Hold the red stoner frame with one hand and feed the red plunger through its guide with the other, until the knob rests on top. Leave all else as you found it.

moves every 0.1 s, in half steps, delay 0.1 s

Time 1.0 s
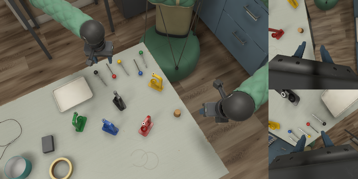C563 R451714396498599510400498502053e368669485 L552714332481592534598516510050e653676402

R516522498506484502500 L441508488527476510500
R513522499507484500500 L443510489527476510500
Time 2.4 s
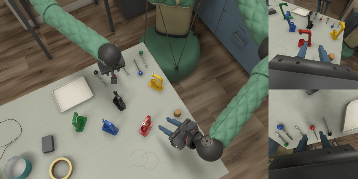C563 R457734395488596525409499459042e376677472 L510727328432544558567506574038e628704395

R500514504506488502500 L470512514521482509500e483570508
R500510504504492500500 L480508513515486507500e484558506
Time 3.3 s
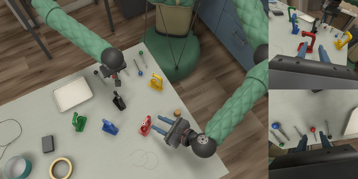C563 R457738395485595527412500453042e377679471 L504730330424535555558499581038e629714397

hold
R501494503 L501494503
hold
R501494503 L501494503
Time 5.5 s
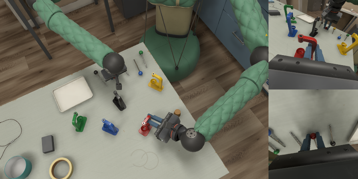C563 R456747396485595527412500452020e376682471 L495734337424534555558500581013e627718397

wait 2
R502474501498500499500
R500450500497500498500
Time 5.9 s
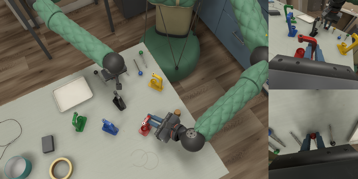C563 R456747396485595527412500452020e376682472 L495734337424534555558500581013e627718397

R503426495491502496500
R505418492483502494500
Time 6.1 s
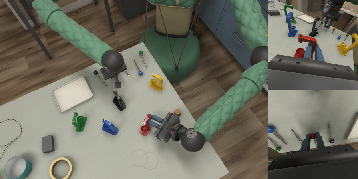C563 R456741396486596525412500452020e375679473 L495734337424534555558500581013e627718397

R511406483476502489500
R514404475469502485500
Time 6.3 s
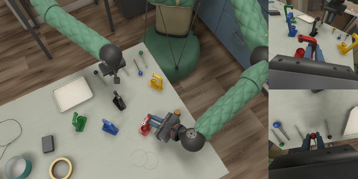C563 R457732395489598518412499453020e373676475 L495734336424534555558500581013e627718397

R520408465468502484500e496474509
R524412456467502485500
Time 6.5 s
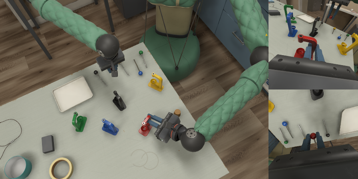C563 R459721391495600506411499454020e372672478 L495734337424534555558500581013e627718397

R528420449467502485500
R532424442465504484500
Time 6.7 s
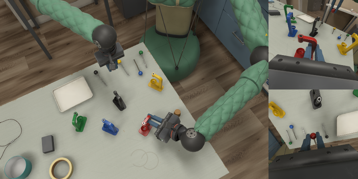C563 R461713386500600495411498455020e372670478 L495734337424534555558500581013e627718397

R535430435466504483500
R538436430466502483500
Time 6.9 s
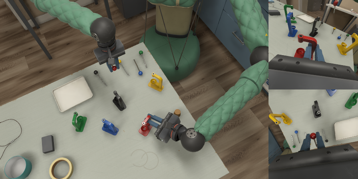C563 R465705380506598482410498456020e373669477 L495734337424534555558500581013e627718397

R541446426465502484500
R543452423465502484500
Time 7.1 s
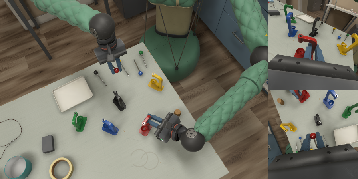C563 R469698371512595470410498457020e375669475 L495734336424534555558500581013e627718397

R545458419465502484500e523514467
R544464417465502484500e529514462
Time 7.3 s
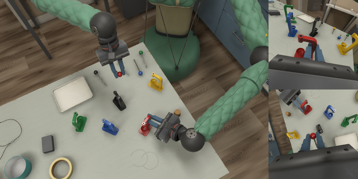C563 R473694363517589458409498458020e377670472 L495734337424534555558500581013e627718397

R544472417467504485500
R545478415465504484500
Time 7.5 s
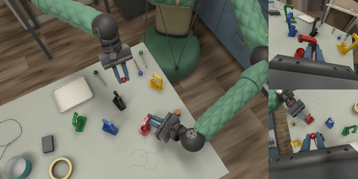C563 R478690354521583448409498459020e379671469 L495734337424534555558500581013e627718397

R548486414465502484500
R548496414465502484500
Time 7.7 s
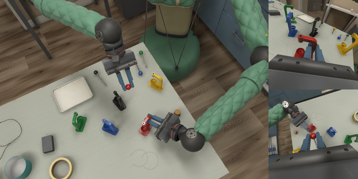C563 R483688344525574438408498461020e382674465 L495734336424534555558500581013e627718397

R543508423465502484500
R534520436465502484500
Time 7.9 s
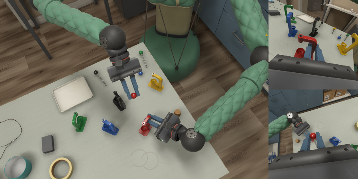C563 R488688335528564429408498462020e385679461 L495734336424534555558500581013e627718397

R525530454468504484500
R515536474471504486500 L499496502
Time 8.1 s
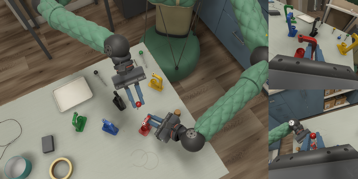C563 R491691328531554421407499463020e387685460 L495734336424534555558500581013e627718397

R508532488478502490500
R501522498485500493500
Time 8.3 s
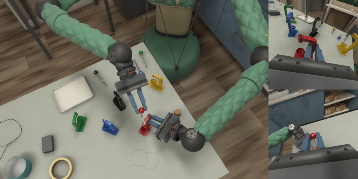C563 R492695326532544416407500464020e386692460 L495734336424534555558500581013e627718397

R501512503492500497500 L501496503
R501508503
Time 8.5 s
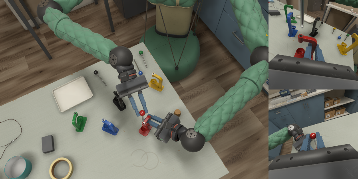C563 R492697325533540414407500464020e386695461 L495734336424534555558500581013e627718397

hold
hold
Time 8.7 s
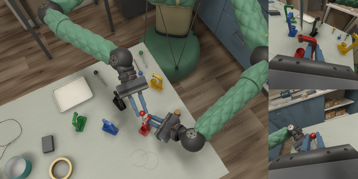C563 R493698325533539414407500464020e386696461 L496734336424534555558500581013e627718397

hold
hold
hold
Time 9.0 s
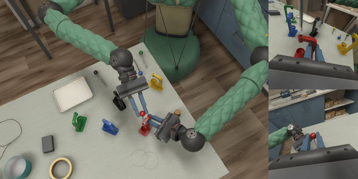C563 R493698325533539414407500464020e386696461 L495734336424534555558500581013e627718397

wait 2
R501498503
R501502503
R502506501
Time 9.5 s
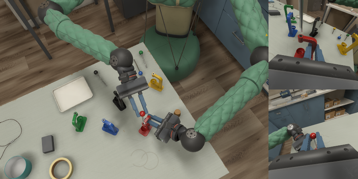C563 R493698325533539414407500464020e386696461 L495734336424534555558500581013e627718397

R502508501
R501508503
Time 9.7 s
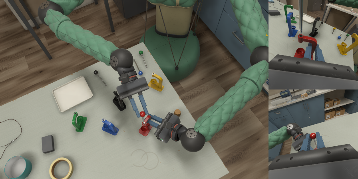C563 R493699325533539414407500464020e386697461 L495734336424534555558500581013e627718397

R501508503
R501506503
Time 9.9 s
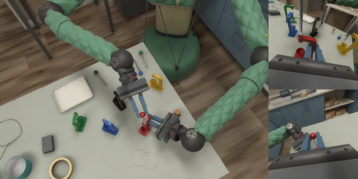C563 R493701325533539414407500464020e386697461 L495734336424534555558500581013e627718397

R501506503
R501506503
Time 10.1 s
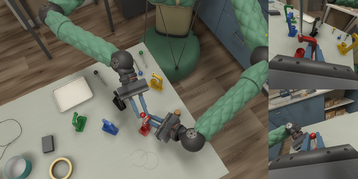C563 R493702325533539414407499464020e386698461 L495734336424534555558500581013e627718397

hold
hold
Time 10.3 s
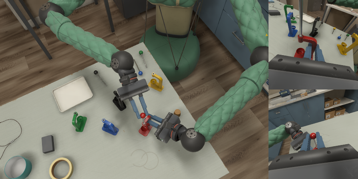C563 R493702325533539414407500464020e386698461 L496734336424534555558500581013e627718397

hold
R500510504
R500528504
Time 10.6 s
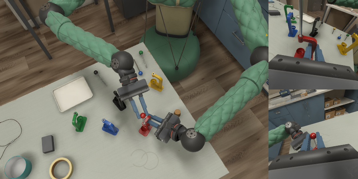C563 R493703325533539414407499464020e386699461 L496734336424534555558500581013e627718397

R499542502
R499548502
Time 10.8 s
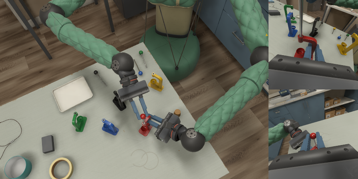C563 R493708325533539414407500464020e386702461 L495734336424534555558500581013e627718397

R501548503
R501546503
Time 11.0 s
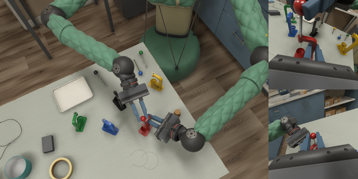C563 R493714325533539414407500464020e386705462 L495734336424534555558500581013e627718397

R501538503
R501528503
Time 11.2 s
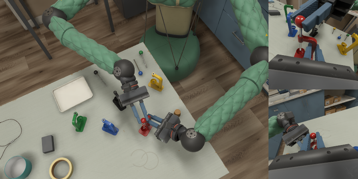C563 R493718325533539414407500464020e386708462 L495734336424534555558500581013e627718397

R501518503
R501510503
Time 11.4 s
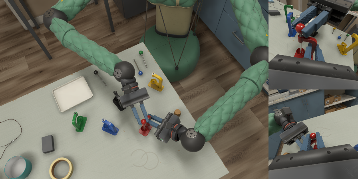C563 R493721325533539414407500464020e386710462 L495734336424534555558500581013e627718397

hold
hold
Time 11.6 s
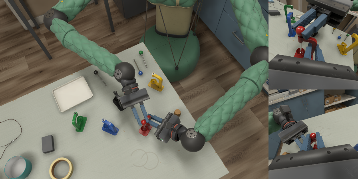C563 R493722325533539414407500464020e386710463 L495734336424534555558500581013e627718397

hold
R501498503498500499522 L501496503500500500526
hold
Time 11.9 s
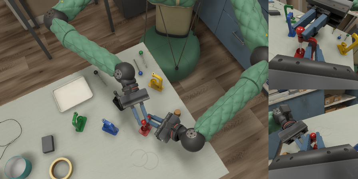C563 R493722325533539414407500464020e386711463 L495734336424534555558500581013e627718397

R499498502500500500500
R499496502
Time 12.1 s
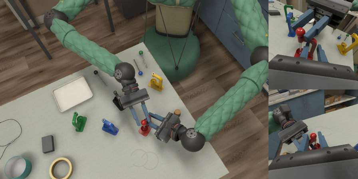C563 R493722325533539414407500464042e386711463 L496734336424534555558500581039e627718397

R497492508 L507494497
R495486518 L516490489
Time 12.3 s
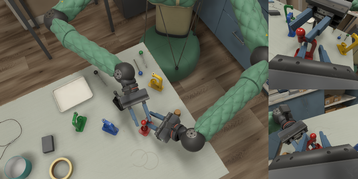C563 R493722325533539414407500464042e386710463 L496734336424534555558500581039e627718397

R489474531 L530482479e487488494
R485462542 L546474470
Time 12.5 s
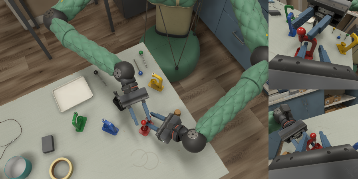C563 R492720328533539414407500464042e384709465 L498733335424534555558500581039e628717397

R482454550 L554464464
R481446555 L558456461
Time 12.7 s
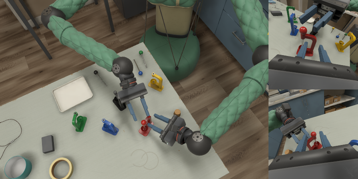C563 R490716332533539414407500464042e381707468 L503730331424534555558500581039e629714397

R481440552500500500533 L555444462500500500537
R484434547 L548434469e483466489
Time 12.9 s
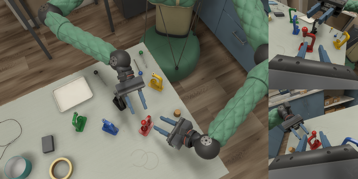C563 R488710338533539414407500464042e377704471 L510725326424534555558500581039e630712397

R486438536500500500540 L534434477500500500540e480466490
R492448523500500500540 L521442485500500500540e476472489
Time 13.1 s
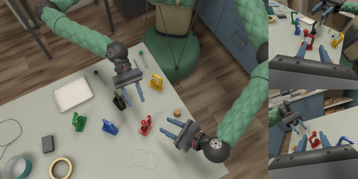C563 R486703343533539414407500464058e375700474 L514718323424534555558500581064e631707396

R497468512500498500540 L510464495500500500536
R500484504500498500522 L503482499
